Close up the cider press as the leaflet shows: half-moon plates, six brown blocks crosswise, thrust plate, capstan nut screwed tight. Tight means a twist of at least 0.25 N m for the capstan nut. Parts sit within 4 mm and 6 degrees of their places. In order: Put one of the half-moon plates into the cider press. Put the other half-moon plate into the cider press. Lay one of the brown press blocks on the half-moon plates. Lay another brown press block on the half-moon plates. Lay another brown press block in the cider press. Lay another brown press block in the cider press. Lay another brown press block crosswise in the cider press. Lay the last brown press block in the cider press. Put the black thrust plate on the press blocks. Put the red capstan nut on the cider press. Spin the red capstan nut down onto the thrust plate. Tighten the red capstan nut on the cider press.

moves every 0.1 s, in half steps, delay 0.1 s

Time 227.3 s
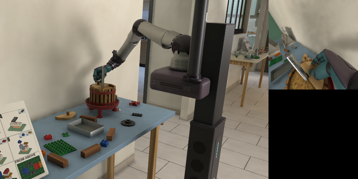C515 R449605670496567426400501505005t516533624i516561625m507545563r489543556l478542551e511520646

hold
R502500498t501508498i500493498
R502500498498500500500t500503499i500498499
R502500498496500500500t500499500i500501500
Rt500497500i500503500
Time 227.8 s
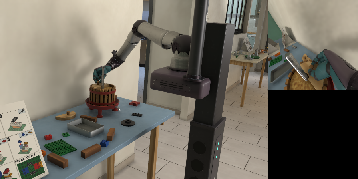C515 R449605670497567426400501505006t516532624i516561625m507545563r489543556l478542551e511520646

Rt500496500i500504500
R502498498
Rt500497500m500499502r500499502l500499501
Rt499498500i499501500m500498506r500499504l501498504
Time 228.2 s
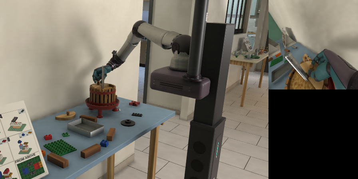C515 R449606670497566425400501505012t516529624i516565625m507545563r489543556l478542551e511521647

Ri499501500m500498507r501497504l501497504
Rm500499507r500499505l501499505
R502492502i500501500m500499504
R502480508502500500500t500499500m500500502r500500502l500500503
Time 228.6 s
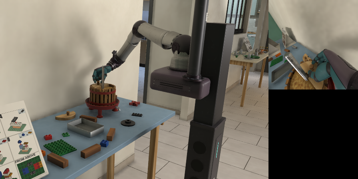C515 R449605670497566425400501505012t515527624i515566625m507543570r490540560l478539555e511521647

R503460522504506500500t500494500i500506500m500500502r500500502l501499502
R506440538504516500500r500500502l500500502e520458503
R508420542502528500500m500500502r500500502e528432499
R506398534500536500500m500501502r500500502l500500501
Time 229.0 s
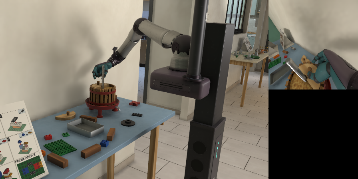C515 R449599674493567426401501511020t515522624i515572625m507543573r490540564l478539559e513518647

R499388512500540500500r500500502
R487392483500542500500
R472412457500544500500
R459436436500544500500
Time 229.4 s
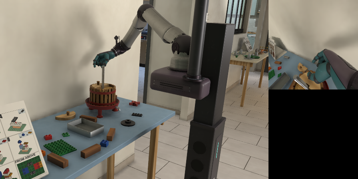C515 R448581676475567430406501534022t515521624i515573625m507543574r490540566l478539559e517499642

R452458424500544500500
R446474417500544500500
R446484417502546500500
R446492417502546500500e503444438
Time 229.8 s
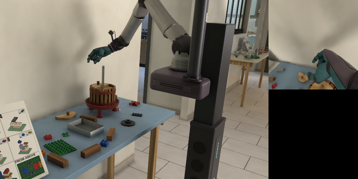C515 R438573664457567439418501558022t515521624i515573625m507544574r490540566l478539559e517481629

R446498417500544500500
R448504417500544500500
R448512417500544500500
R450524417500544498500
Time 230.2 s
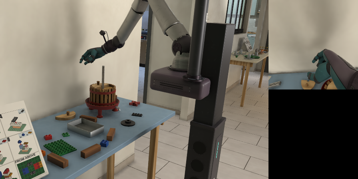C515 R429573652444567451434500575022t515521624i515573625m507544574r490540566l478539559e517473619

R454540422500544498500e421506398
R457552430500546498500e404524379
R463566442500546500500e394544371
R470580455502546502500
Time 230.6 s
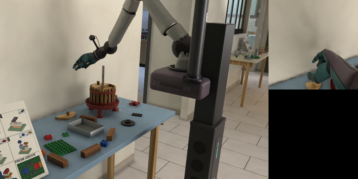C515 R419581638433567468458501591022t515521624i515573625m507544574r490540566l478539559e506473603

R480590467502546502500
R489600479502546502500
R495606488502546502500
R498614494502546502500e428630380
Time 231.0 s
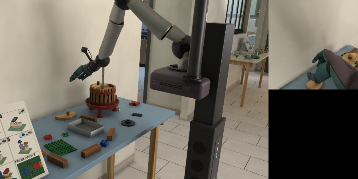C515 R416594633428567484480501598022t515521624i515573625m507544574r490540566l478539559e489485583

R498618494502544502500e440642383
R498620494502540502500e453650396
R498612496502532502500e468636424
R500596500
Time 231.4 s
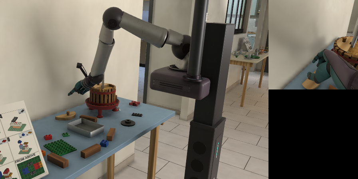C515 R415617632426567505508501600022t515521624i515573625m507544574r490540566l478539559e479507565

R502568502
hold
R504512502
hold
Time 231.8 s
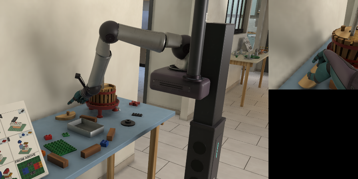C515 R415628632426567510514500599022t515521624i515573625m507544574r490540566l478539559e476521561

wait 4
R502498502
hold
hold
R492524498
R484550493
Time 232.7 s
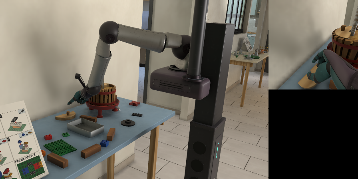C515 R415629632426567510514500599022t515521624i515573625m507544574r490540566l478539559e476521561

R482568493
R488564495t500504500i500497500e496568496
R496552498500500500500e496556498
R500538498t500504500
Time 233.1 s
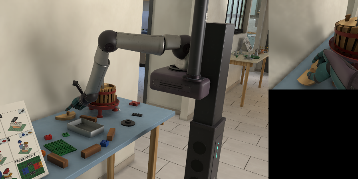C515 R412639631426567510514500599019t515523624i515571625m507544574r490540566l478539559e475531561

R504522500i500497500
Ri500498500m500500499
Rt500506499i500494499m500500497r500500498l501501498
R502500500t499500500i499500500m499500500r500499500l501500500
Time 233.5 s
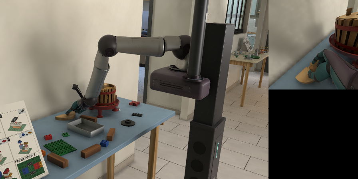C515 R412643631426567510514500599015t515526624i515568625m507544574r490540566l478539559e475536561

Rt500504499i500497499m499500500r500500499l500500499
Rt500499501i500501501m500500502r500500501l500500501
Rt500502501i500498501m500500501
Rt500502501
Rt500504500i500496500
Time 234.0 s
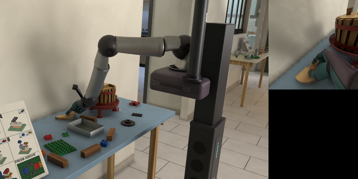C515 R412644631426567510514500599011t515529624i515566626m506543574r490540566l479539559e474536561

Rt500505500i500494500
Rt499500500
Rt500499500i501495500
Rt500503499i500497499
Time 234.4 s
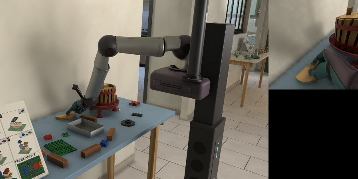C515 R412643631426567510514500599007t515531625i515561626m506543574r490540566l479539559e474536561

Rt501509498i501493498m500500498r500500498l500500499
Rt501510497i501493497m500500497r500500497l501500497
Rm500500497
R502494500t500509498i501492498m500500497r500500497l501501497
R502488500i501491498m500500497r500500497
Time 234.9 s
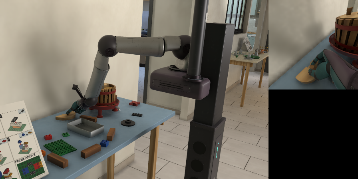C515 R412644631426567510514500599004t515533624i516561625m506544571r490540563l479539557e474536561

R502476500i501491497m500500497l500500498
R502462500t501509498m500500497r500500497l500500498
R502446500t502510497i502491497m500500497l500500498
R502436500t502511497i502491497m500500497r500501497l500501498
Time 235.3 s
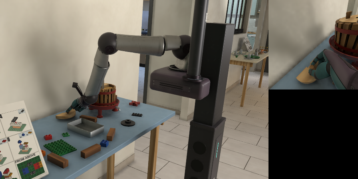C515 R412639631426567510514500599004t514532625i516560625m506544568r490540560l479540554e475534561

R504442502t502512497i502489497m500500497l500501498
R504462502m500500497r500501498
Rr500501498l500501498
Ri501488496m500501498
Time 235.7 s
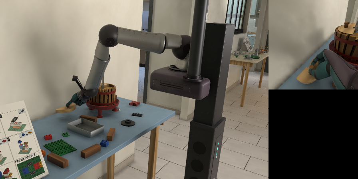C515 R412631631426567510513500599004t515533625i516560626m506544565r490541557l478541552e475525560

R502496500
Rt502511496r499502499
hold
hold
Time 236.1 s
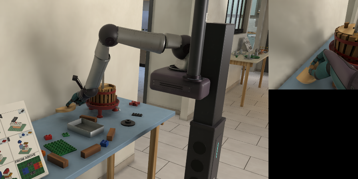C515 R412631631426567510514500599004t515533624i515560626m506545563r490543556l478542551e475525560

R518472495
R535444488500498500500
R551414480e523408479
R561400477500498502500e531396479
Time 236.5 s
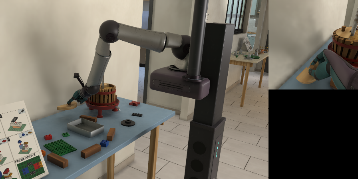C515 R415625630426567510513500599004t515533624i515560626m506545563r490543555l478542550e476520559

R567392475500498502500e541386484
R571390477500496504500e547386490
R575394480e554388497
R583398486500496502500e558392503
